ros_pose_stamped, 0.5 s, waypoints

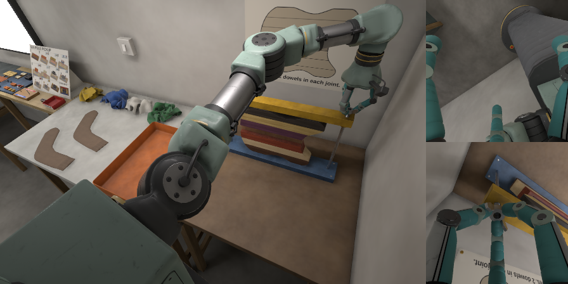R -111 -787 315, 0 0 -100, 98 19 0, 15, tips 0 -16 146, 14 8 146, -12 8 146. L 340 176 532, 0 0 -100, 0 -100 0, 142, tips 0 82 147, 71 -41 147, -71 -41 147. Base. Camera -165 -105 787, 49 -52 -70, -80 -59 -11
right_pose: {position: {x: -0.1111, y: -0.7866, z: 0.3146}, orientation: {x: -0.635, y: -0.772, z: 0.001, w: 0.001}}
right_gripper: {position: 0.0147}
right_thumb: {thumb_x: 0.0000, thumb_y: -0.0156, thumb_z: 0.1461}
right_index: {index_x: 0.0140, index_y: 0.0079, index_z: 0.1464}
right_middle: {middle_x: -0.0122, middle_y: 0.0075, middle_z: 0.1458}
left_pose: {position: {x: 0.3398, y: 0.1760, z: 0.5323}, orientation: {x: -1.000, y: 0.000, z: 0.001, w: 0.000}}
left_gripper: {position: 0.1421}
left_thumb: {thumb_x: 0.0000, thumb_y: 0.0820, thumb_z: 0.1466}
left_index: {index_x: 0.0711, index_y: -0.0410, index_z: 0.1465}
left_middle: {middle_x: -0.0711, middle_y: -0.0410, middle_z: 0.1465}
base: {forward: 0.0000, left: 0.0000, turn_left: 0.000}

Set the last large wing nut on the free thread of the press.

right_pose: {position: {x: -0.1114, y: -0.7862, z: 0.3045}, orientation: {x: -0.635, y: -0.772, z: 0.001, w: 0.001}}
right_gripper: {position: 0.0000}
right_thumb: {thumb_x: 0.0000, thumb_y: -0.0106, thumb_z: 0.1441}
right_index: {index_x: 0.0058, index_y: 0.0029, index_z: 0.1423}
right_middle: {middle_x: -0.0062, middle_y: 0.0045, middle_z: 0.1427}
left_pose: {position: {x: 0.3401, y: 0.1764, z: 0.5321}, orientation: {x: -1.000, y: 0.000, z: 0.000, w: 0.000}}
